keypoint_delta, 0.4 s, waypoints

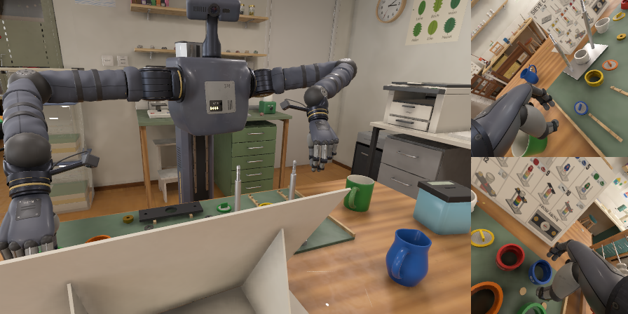R -327 348 395, 0 100 0, 45 0 -89, 66, tips 15 6 124, 23 87 125, 6 87 125, -10 40 66, -21 39 59. L 247 269 767, 0 100 0, -4 0 100, 27, tips 15 -26 124, 23 -68 125, 7 -68 125, -10 -40 66, -21 -39 60. Base. Camera 411, 1 31 95, 100 -2 0

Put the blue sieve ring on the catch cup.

R503508498497499504501499496t500500500i500500500m500500500r500500499l500500500 L500500500500500505501500496t500500500i500499500m500500500r500500500l499500500 B500500500
